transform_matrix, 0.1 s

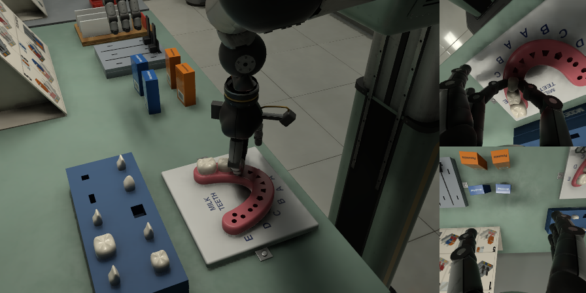R 442 -301 271, 0 0 -100, 0 100 0, 126, tips 0 -75 145, 23 74 147, 0 74 147, -23 74 147. L 311 9 54, -2 -2 -100, 65 76 -3, 13, tips 0 17 145, 23 -78 145, 0 -14 146, -23 -78 145. Base. Camera 633 580 599, -35 -71 -61, -90 44 0
right matrix: -1.000 0.001 -0.002 0.442 0.001 1.000 0.001 -0.301 0.002 0.001 -1.000 0.271; gripper: 0.126; thumb: 0.000 -0.075 0.145; index: 0.023 0.074 0.147; middle: 0.000 0.074 0.147; ring: -0.023 0.074 0.147
left matrix: -0.763 0.646 -0.024 0.311 0.646 0.763 -0.021 0.009 0.005 -0.031 -0.999 0.054; gripper: 0.013; thumb: 0.000 0.017 0.145; index: 0.023 -0.078 0.145; middle: 0.000 -0.014 0.146; ring: -0.023 -0.078 0.145
base: 0.000 0.000 0.000

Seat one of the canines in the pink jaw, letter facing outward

right matrix: -1.000 0.001 -0.003 0.442 0.001 1.000 0.001 -0.301 0.003 0.001 -1.000 0.271
left matrix: -0.763 0.646 -0.023 0.312 0.646 0.763 -0.021 0.009 0.004 -0.031 -0.999 0.055; gripper: 0.001; thumb: 0.000 0.012 0.143; index: 0.023 -0.077 0.145; middle: 0.000 -0.007 0.143
